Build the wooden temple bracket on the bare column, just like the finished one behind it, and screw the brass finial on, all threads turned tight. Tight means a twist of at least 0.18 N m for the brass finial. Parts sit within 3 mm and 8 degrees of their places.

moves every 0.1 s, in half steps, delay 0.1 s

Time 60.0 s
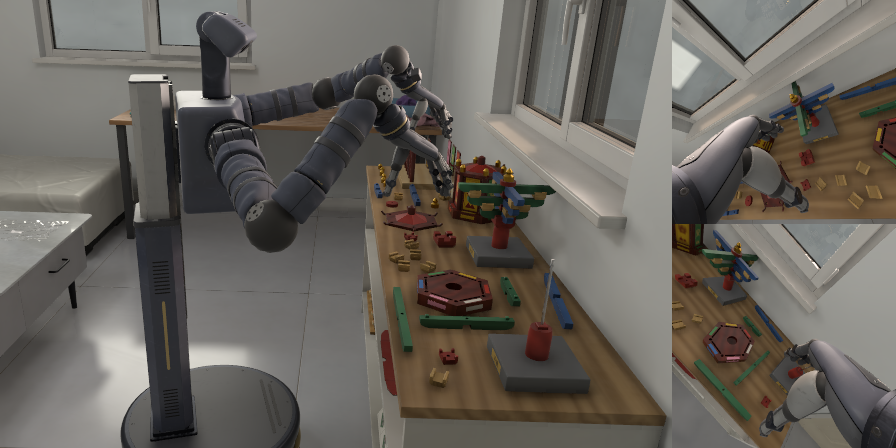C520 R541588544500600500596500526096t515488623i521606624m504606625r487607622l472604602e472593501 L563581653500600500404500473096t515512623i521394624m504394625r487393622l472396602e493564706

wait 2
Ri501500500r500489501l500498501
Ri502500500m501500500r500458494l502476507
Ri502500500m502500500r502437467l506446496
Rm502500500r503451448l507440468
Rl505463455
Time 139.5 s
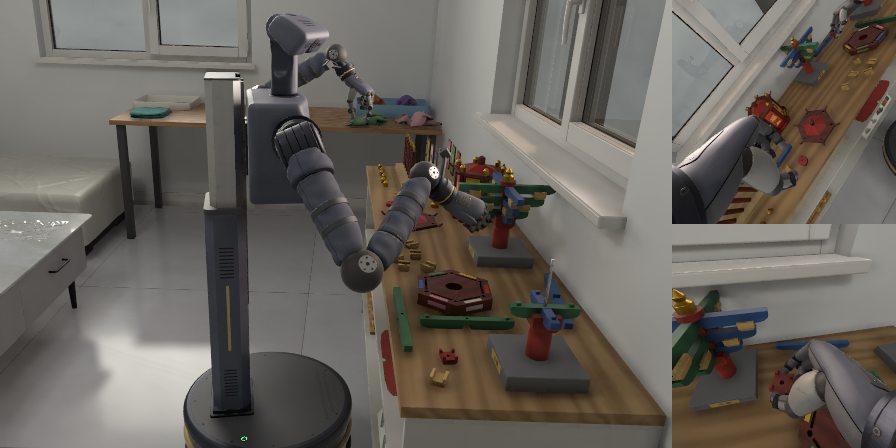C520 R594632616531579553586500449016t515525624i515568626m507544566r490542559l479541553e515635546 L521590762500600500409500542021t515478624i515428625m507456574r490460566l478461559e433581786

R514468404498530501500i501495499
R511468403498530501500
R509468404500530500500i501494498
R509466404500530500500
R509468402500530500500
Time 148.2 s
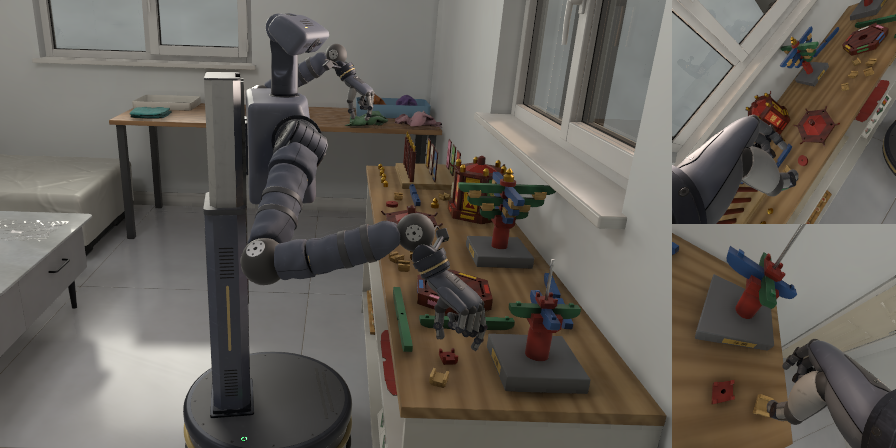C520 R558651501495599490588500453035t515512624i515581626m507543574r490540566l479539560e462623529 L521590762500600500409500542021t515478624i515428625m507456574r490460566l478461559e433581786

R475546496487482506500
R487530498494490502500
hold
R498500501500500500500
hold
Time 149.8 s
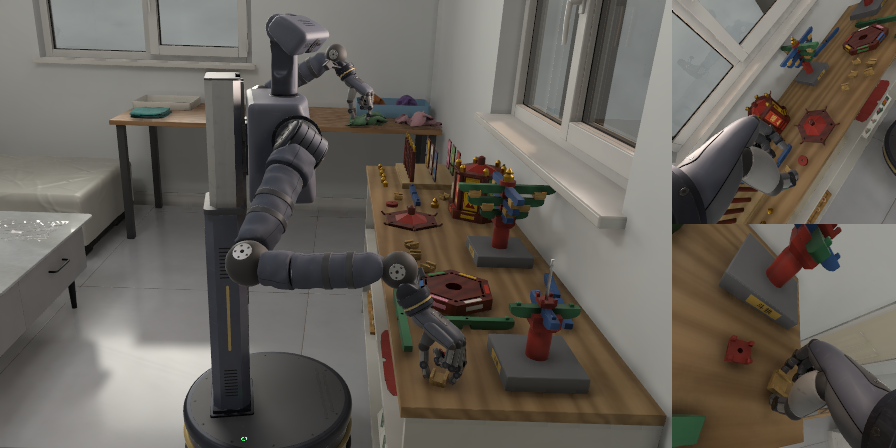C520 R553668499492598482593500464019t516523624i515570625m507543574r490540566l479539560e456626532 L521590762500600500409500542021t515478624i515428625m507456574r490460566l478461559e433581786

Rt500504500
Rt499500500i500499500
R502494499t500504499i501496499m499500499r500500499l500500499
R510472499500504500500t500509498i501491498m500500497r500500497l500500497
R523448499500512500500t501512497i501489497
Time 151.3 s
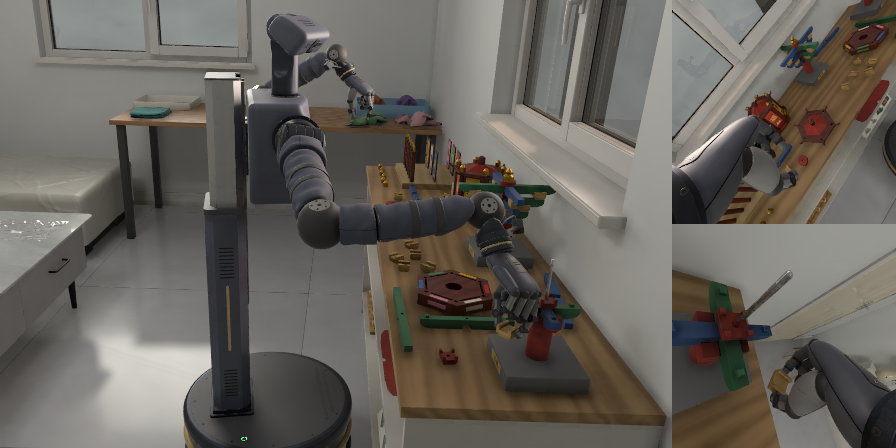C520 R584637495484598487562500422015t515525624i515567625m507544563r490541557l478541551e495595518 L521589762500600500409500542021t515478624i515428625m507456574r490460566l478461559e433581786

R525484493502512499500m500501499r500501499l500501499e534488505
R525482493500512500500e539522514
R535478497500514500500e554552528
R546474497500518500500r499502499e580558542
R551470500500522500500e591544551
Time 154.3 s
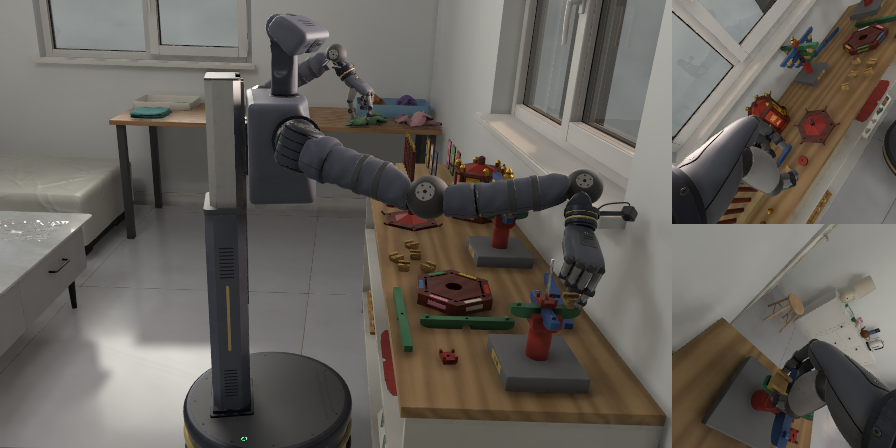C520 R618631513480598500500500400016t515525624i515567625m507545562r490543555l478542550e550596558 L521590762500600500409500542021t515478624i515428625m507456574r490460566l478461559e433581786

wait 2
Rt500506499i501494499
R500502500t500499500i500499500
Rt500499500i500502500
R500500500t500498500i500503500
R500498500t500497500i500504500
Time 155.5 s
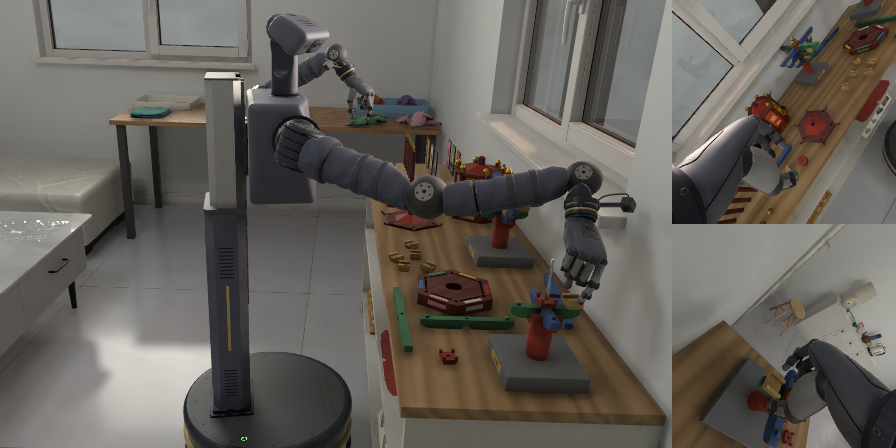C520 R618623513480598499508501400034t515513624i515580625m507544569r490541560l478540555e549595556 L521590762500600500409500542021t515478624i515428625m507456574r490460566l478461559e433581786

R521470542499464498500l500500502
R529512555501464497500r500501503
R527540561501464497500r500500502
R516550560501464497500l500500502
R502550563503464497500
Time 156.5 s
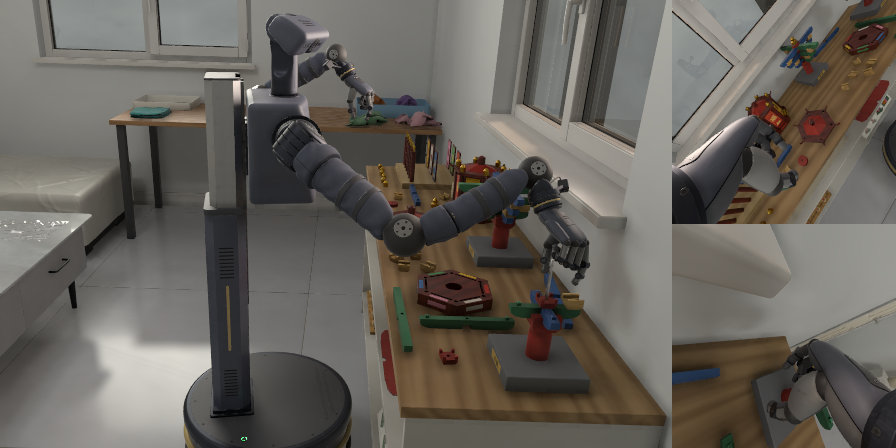C520 R620632545490599490570500428035t515512624i515581625m507544574r490540566l479539560e535619550 L521590762500600500409500542021t515478624i515428625m507456574r490460566l478461559e433581786

R464524569504464499500
R462522568504464499500
R460520569504464499500
R460518569504464499500
R459516567503464501500
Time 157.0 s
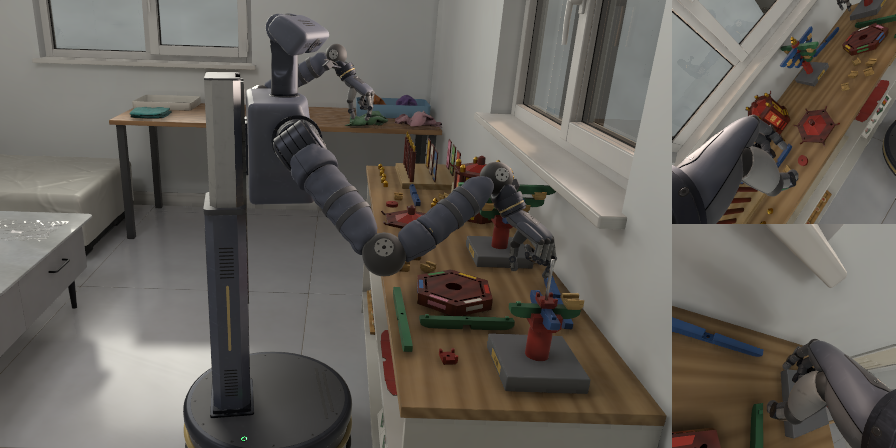C520 R610639564496599490590500456035t515512624i515581625m507544574r490540566l479539560e525628547 L521590762500600500409500542021t515478624i515428625m507456574r490460566l478461559e433581786

R457516567503462501500
R457516567504464501500e470512487
R455514566504464501500
R455514566504464501500
R456514568504464501500
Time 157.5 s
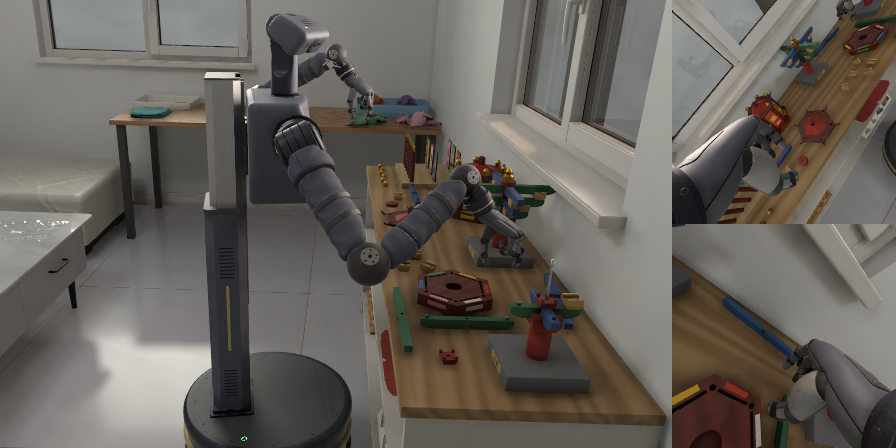C520 R598643583499600492600500490035t515512624i515581625m507544574r490540566l479539560e517631545 L521590762500600500409500542021t515478624i515428625m507456574r490460566l478461559e433581786

R456514568504464501500
R457514565504464501500
R457516565504464501500
R455516566504462501500
R455516566503462501500
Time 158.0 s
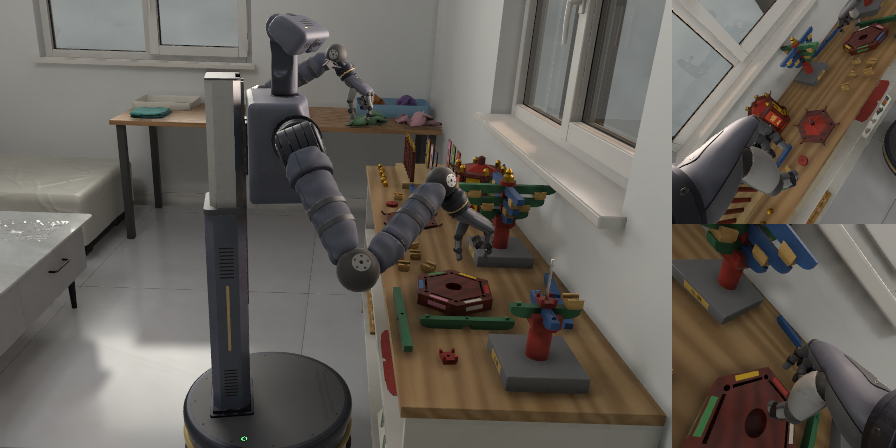C520 R586647601501600495597500525035t515512624i515581625m507544574r490540566l479539560e512635545 L521590762500600500409500542021t515478624i515428625m507456574r490460566l478461559e433581786

R457518565503464503500
R457520565505464502500
R457520565505464502500
R459522565503464501500
R460526562503466501500
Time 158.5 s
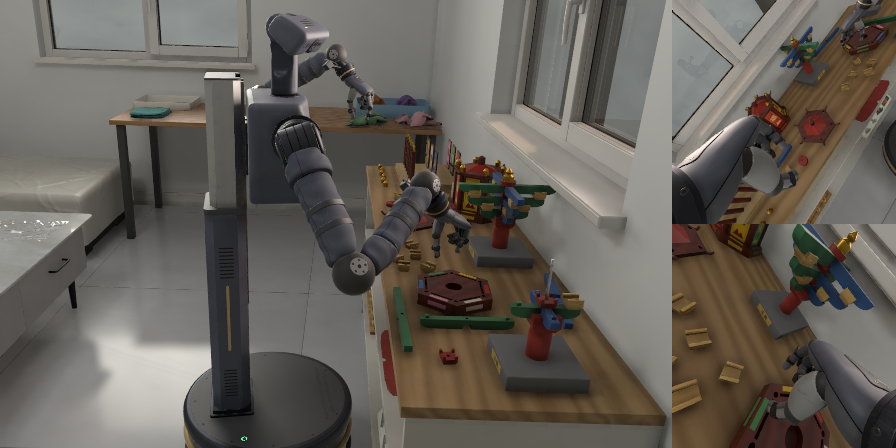C520 R574652620501600498583500556035t515512624i515581625m507544574r490540566l479539560e512638548 L521590762500600500409500542021t515478624i515428625m507456574r490460566l478461559e433581786

R465530552503474501500
R473530539503482501500
R486520520501490502500
hold
hold
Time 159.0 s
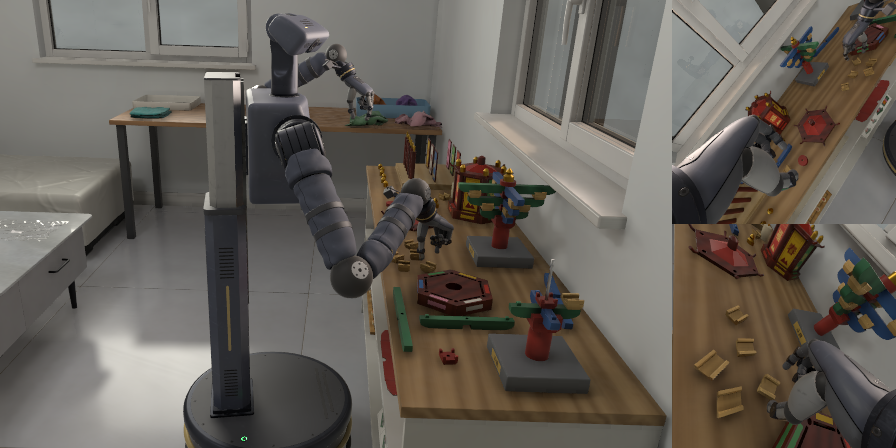C520 R567658630500600499571500571035t515512624i515581625m507544574r490540566l479539560e511641551 L521590762500600500409500542021t515478624i515428625m507456574r490460566l478461559e433581786

hold
hold
R501516502t500505500i500495500
R499530503
R499536503500498500500t500505500i500495500
R501534502t500504500i500495500
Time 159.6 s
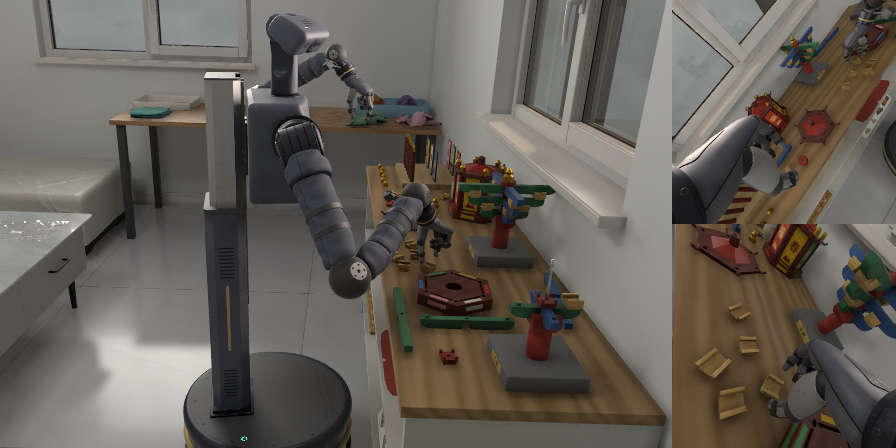C520 R567662631500600500571500571029t515516624i515577625m507544574r490540566l479539560e508642551 L521590762500600500409500542021t515478624i515428625m507456574r490460566l478461559e433581786

R501526502t500504500i500495500
R498516501t500504500i500495500
R499508498t500504500i500495500
Rt500504500i500495500
R500500500t500504500i500495500
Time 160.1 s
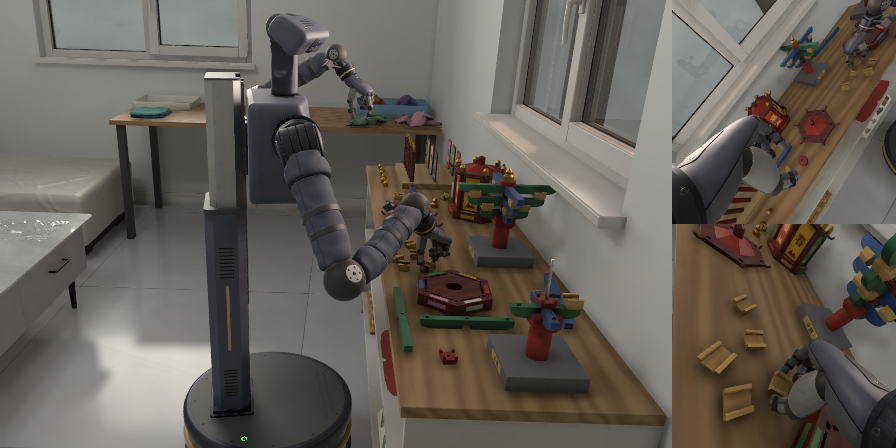C520 R567668631500600499570501571019t515522624i515569625m507544574r490540566l479539560e507643551 L521590762500600500409500542021t515478624i515428625m507456574r490460566l478461559e433581786

Rt500505500i501494500
Rt500503499i501497499
R501496497t500507498i501493498m500500499r500500498l500500499
R501476485502502499500t501511497i502489496m500500497r500500497l500500497
R504454467502506499500i501489497r500500497l501500497
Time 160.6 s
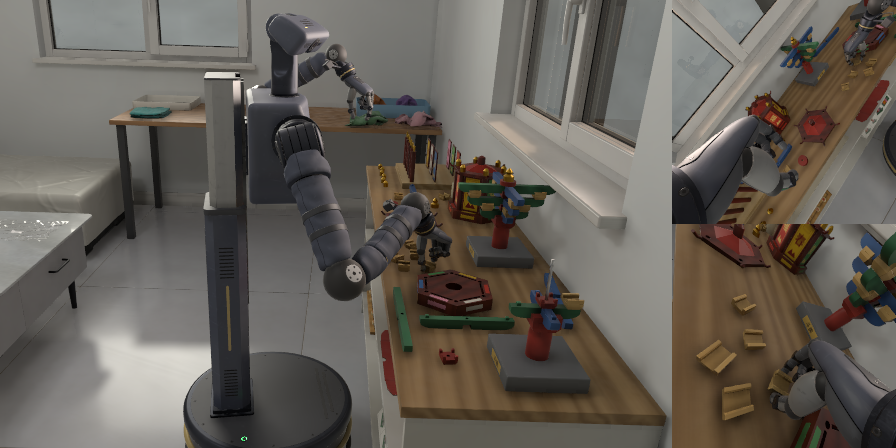C520 R567665630500600500571500571016t515524624i515566625m507544572r490540564l479539558e507642550 L521590762500600500409500542021t515478624i515428625m507456574r490460566l478461559e433581786

R506442443500510500500t501512498m500500497r500500497
R510438423500514500500m500500497r500500497l501501498
R510442412500514500500m500500497r500500497l500500498
R509446410501514502500m500500497r500500497l500500498e477450445
R511448408499516503500m500500497r500500497l500500498e472450448
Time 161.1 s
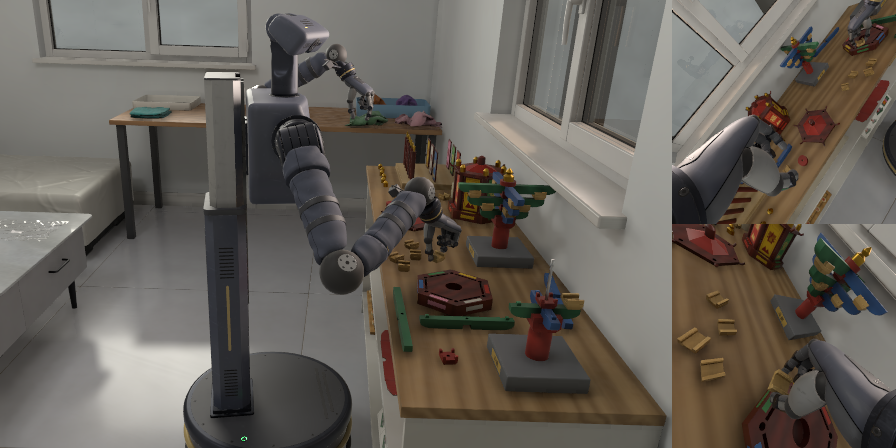C520 R569650609500600501579500562016t515524624i515566625m507544568r490540560l479539554e503630536 L521590762500600500409500542021t515478624i515428625m507456574r490460566l478461559e433581786

R510450406498516501500e466446450
R512452405500516500500m500500497r500501498l500501498e461446454
R512454405500514500500e462456464
R512456405498514501500e466470476
R512456405498516501500m500501499r499501499l500501499
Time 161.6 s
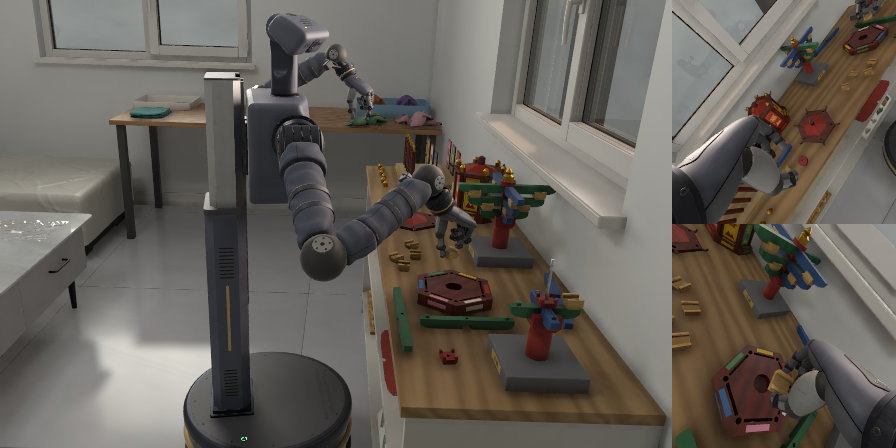C520 R572637583500600500587500550016t515524624i515566625m507544564r491540557l479540552e493618525 L521590762500600500409500542021t515478624i515428625m507456574r490460566l478461559e433581786

R511456403500516500500
R511456403500516500500
R511458403498516501500r500502499
R513460403498516501500
R515460402498514501500
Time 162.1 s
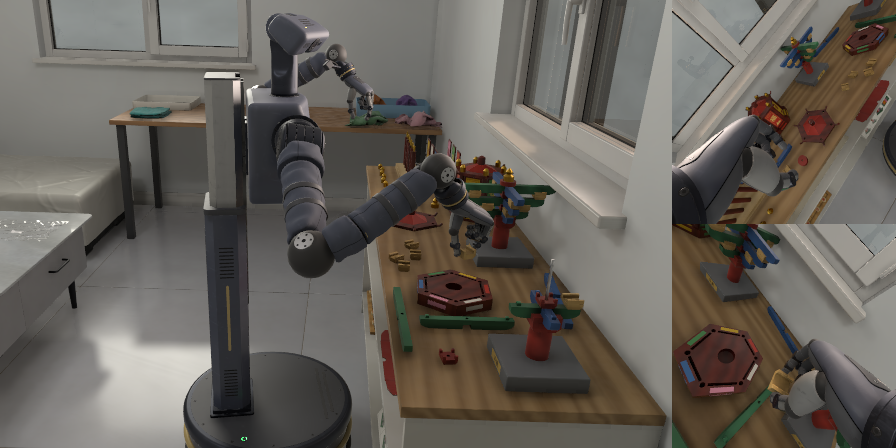C520 R576625556500600500593500536016t515524624i515566625m507545563r490543556l478541551e489616523 L521590762500600500409500542021t515478624i515428625m507456574r490460566l478461559e433581786

R516460404498514501500
R518462403500516500500
R520464402500516500500
R521466402498516501500
R525468401497516499500
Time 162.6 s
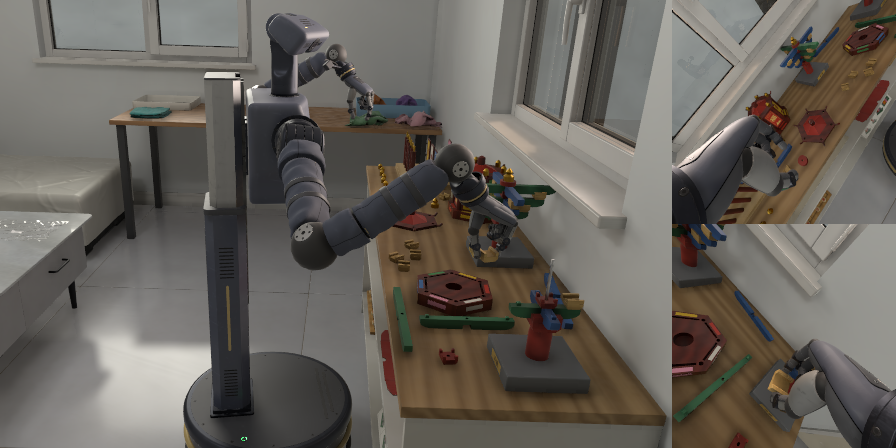C520 R581615529499600501597500522016t515524624i515566625m507545563r490543556l478541551e492609521 L521590762500600500409500542021t515478624i515428625m507456574r490460566l478461559e433581786

R532474402497516499500
R540484406498516501500
R553504419500514500500
R564524434499514498500e512398485
R562538451497514499500
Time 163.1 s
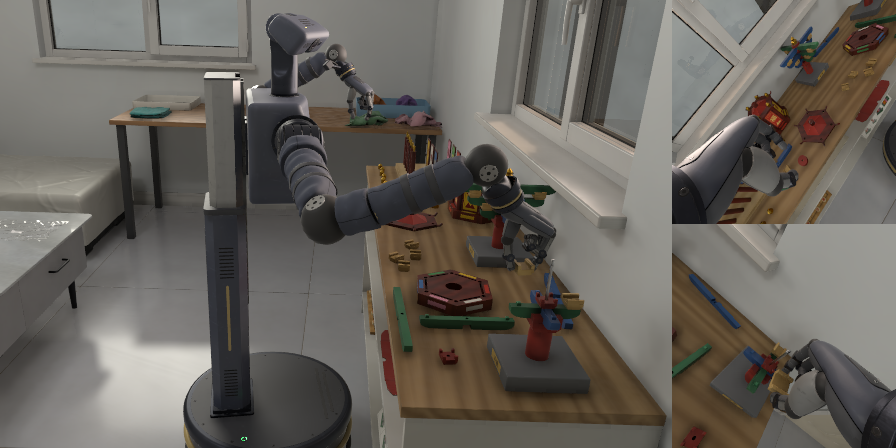C520 R593614506499600501600501509016t515524624i515566625m507545563r490543556l478541551e496589517 L521590762500600500409500542021t515478624i515428625m507456574r490460566l478461559e433581786

R554544467497512499500e523368505
R547548478499512498500
R540554488499508498500
R527548493499506498500
R511530496
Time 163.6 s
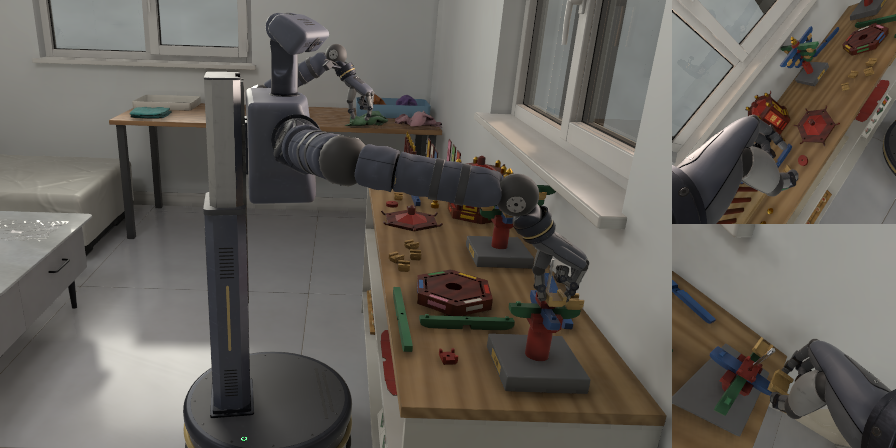C520 R604626500499600500600501500016t515524624i515566625m507545563r490543556l478541551e505567520 L521590762500600500409500542021t515478624i515428625m507456574r490460566l478461559e433581786

hold
hold
hold
hold
hold
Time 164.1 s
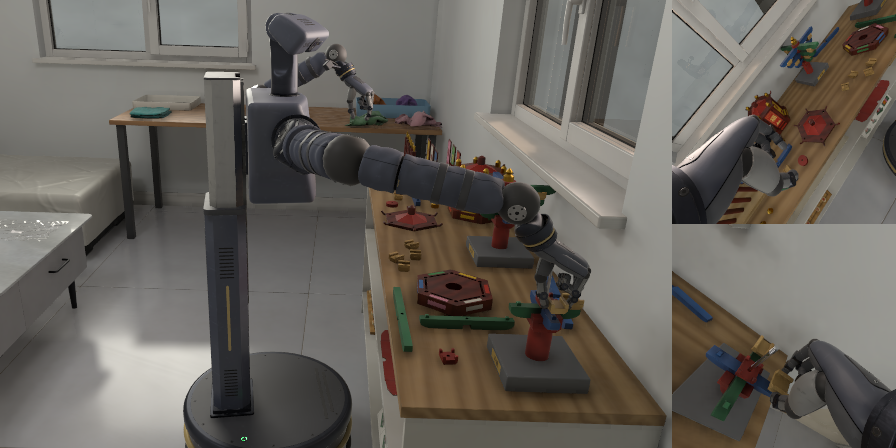C520 R605627500500600500600500499016t515524624i515566625m507545563r490543556l478541551e505567520 L521590762500600500409500542021t515478624i515428625m507456574r490460566l478461559e433581786

hold
hold
R499504503
R499510503499502503500
R498512501
R500510500
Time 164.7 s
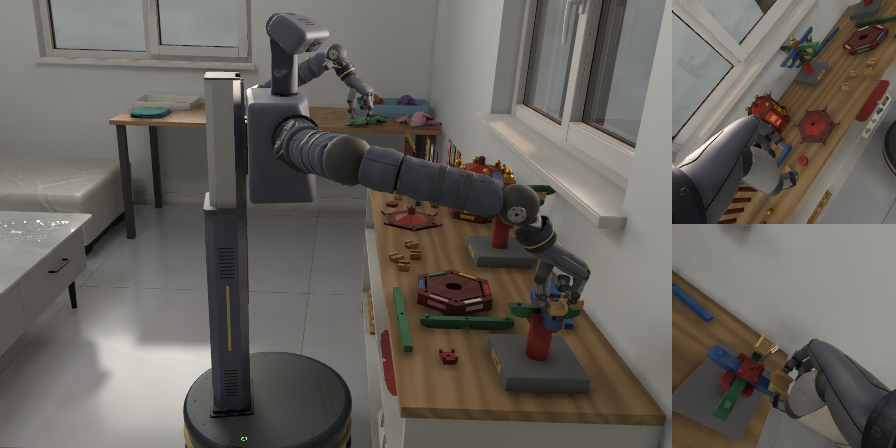C520 R604628500499600499600501498016t515524624i515566625m507545563r490543556l478541551e506567520 L521590762500600500409500542021t515478624i515428625m507456574r490460566l478461559e433581786

R500510500
R501508502
R501508502500498500500
R502506499500494500500
R504502499
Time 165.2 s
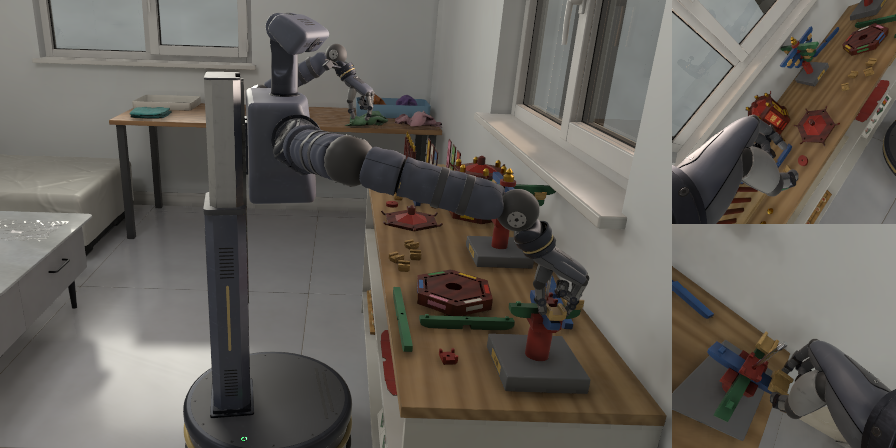C520 R604631500499600499600501500016t515524624i515566625m507545563r490543556l478541551e507567520 L521590762500600500409500542021t515478624i515428625m507456574r490460566l478461559e433581786

hold
hold
hold
hold
R498502501t501506499i501494499
Rt500499500i500499500
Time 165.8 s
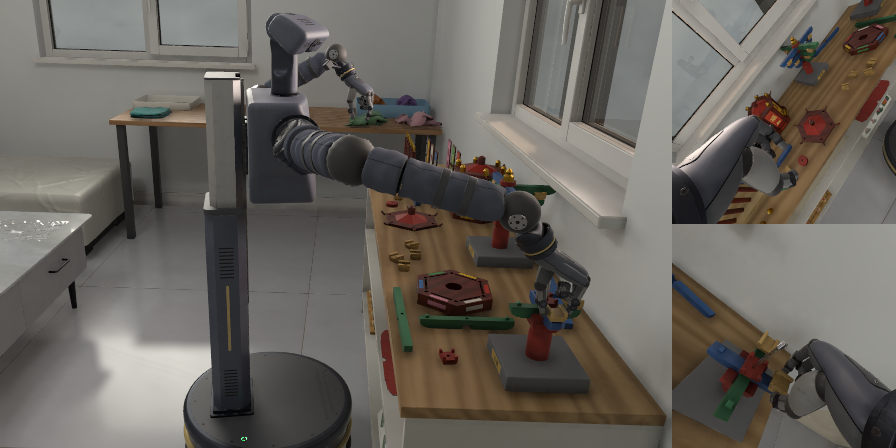C520 R605631500499600499600501501016t515524624i515567625m507545563r490543556l478541551e507567521 L521590762500600500409500542021t515478624i515428625m507456574r490460566l478461559e433581786

Rt500498500i500501500
Rt500497500i500503500
R500498500t500497500i500504500
R500492500t500493500i500508500m500499503r500499502l500499502
R498468501500496500500t500491500i500511500m500499506r500497503l501497503
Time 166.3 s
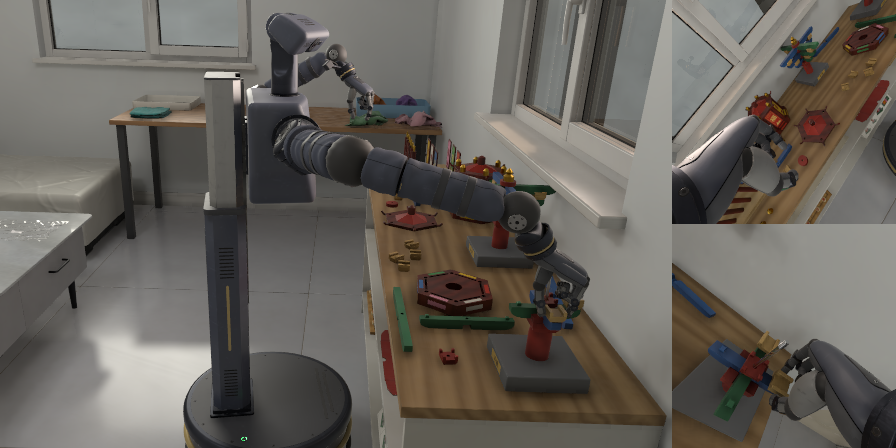C520 R605631500499600499600501501024t515519625i515572625m507545564r490542556l478541552e507567520 L521590762500600500409500542021t515478624i515428625m507456574r490460566l478461559e433581786

R496442501500492500500m499500506r500498506l500499505
R487418506498486501500m499500506r500499504l500499503
R473408513497478499500m500500505l500500502
R450424526498476501500r500500502l501500502e453552480
R431452538498476501500m500500502
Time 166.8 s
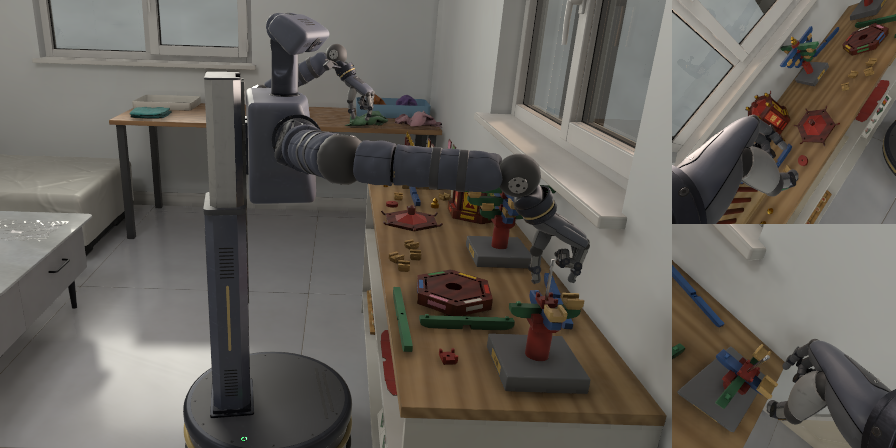C520 R599610503500600498599501516035t515512624i515581625m507544573r490540562l478539557e500571518 L521590762500600500409500542021t515478624i515428625m507456574r490460566l478461559e433581786

R428484556496476501500r500500502e468646492
R437510574496474501500r500500502l500500502e479632507
R445526586496476501500r500500502e479604513
R455530596498476501500r500500502e479576513
R462532600498474501500
